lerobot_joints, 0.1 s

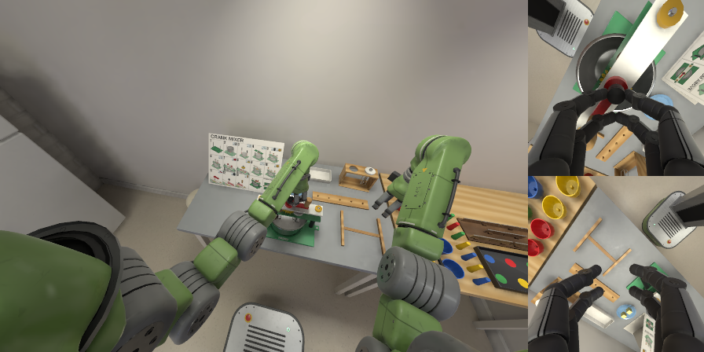R joints 17 0 91 25 112 157 -39, 520 -331 303, 0 1 -100, -70 72 0, 39, tips 18 -28 147, 18 27 147, -18 27 147, -18 -27 147. L joints -24 15 58 36 53 -139 -69, 551 -16 210, 0 0 -100, 84 55 0, 18, tips 18 17 146, 18 -18 146, -18 -6 142, -18 6 142. Torso joints 835. Base. Camera 110 16 839, 64 14 -75, 22 -98 0
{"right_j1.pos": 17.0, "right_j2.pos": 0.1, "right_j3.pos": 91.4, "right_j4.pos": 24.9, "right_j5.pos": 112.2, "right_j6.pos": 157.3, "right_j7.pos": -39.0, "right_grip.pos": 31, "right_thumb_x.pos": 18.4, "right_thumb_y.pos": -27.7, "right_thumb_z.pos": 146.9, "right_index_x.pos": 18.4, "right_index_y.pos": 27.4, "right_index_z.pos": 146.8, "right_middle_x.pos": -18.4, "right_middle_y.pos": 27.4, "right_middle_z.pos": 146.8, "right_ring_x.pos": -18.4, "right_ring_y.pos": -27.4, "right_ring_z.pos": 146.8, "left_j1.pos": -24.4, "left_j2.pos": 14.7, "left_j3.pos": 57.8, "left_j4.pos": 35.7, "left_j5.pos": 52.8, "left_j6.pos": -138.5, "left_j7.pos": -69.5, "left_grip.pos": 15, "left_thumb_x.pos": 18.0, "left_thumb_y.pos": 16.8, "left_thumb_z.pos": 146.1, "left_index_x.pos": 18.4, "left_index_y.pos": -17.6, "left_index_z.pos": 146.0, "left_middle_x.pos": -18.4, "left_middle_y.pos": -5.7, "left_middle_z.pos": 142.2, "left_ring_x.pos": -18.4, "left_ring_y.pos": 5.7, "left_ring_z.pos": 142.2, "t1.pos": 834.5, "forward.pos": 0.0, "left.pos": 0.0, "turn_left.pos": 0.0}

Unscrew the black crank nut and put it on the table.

{"right_j1.pos": 17.0, "right_j2.pos": 0.1, "right_j3.pos": 91.4, "right_j4.pos": 24.9, "right_j5.pos": 112.2, "right_j6.pos": 157.3, "right_j7.pos": -39.1, "right_grip.pos": 32, "right_thumb_x.pos": 18.4, "right_thumb_y.pos": -27.9, "right_thumb_z.pos": 146.9, "right_index_x.pos": 18.4, "right_index_y.pos": 28.5, "right_index_z.pos": 146.8, "right_middle_x.pos": -18.4, "right_middle_y.pos": 28.5, "right_middle_z.pos": 146.8, "right_ring_x.pos": -18.4, "right_ring_y.pos": -28.5, "right_ring_z.pos": 146.8, "left_j1.pos": -23.7, "left_j2.pos": 14.7, "left_j3.pos": 61.4, "left_j4.pos": 30.1, "left_j5.pos": 50.3, "left_j6.pos": -135.0, "left_j7.pos": -47.2, "left_grip.pos": 3, "left_thumb_x.pos": 18.2, "left_thumb_y.pos": 1.1, "left_thumb_z.pos": 139.7, "left_index_x.pos": 18.4, "left_index_y.pos": 4.3, "left_index_z.pos": 136.6, "left_middle_x.pos": -18.4, "left_middle_y.pos": 4.1, "left_middle_z.pos": 137.7, "left_ring_x.pos": -18.4, "left_ring_y.pos": -4.4, "left_ring_z.pos": 137.4, "t1.pos": 834.5, "forward.pos": 0.0, "left.pos": 0.0, "turn_left.pos": 0.0}
